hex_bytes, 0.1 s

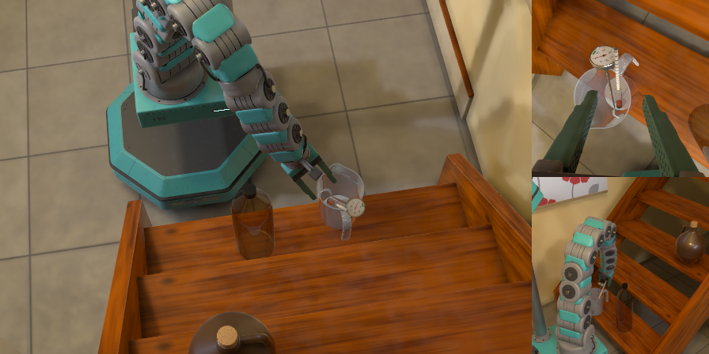R 72 1744 861, 41 91 -9, -78 30 -55, 50. Camera 1812, -3 89 45, 100 3 0

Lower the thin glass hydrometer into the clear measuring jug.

8257E27478008008003E8
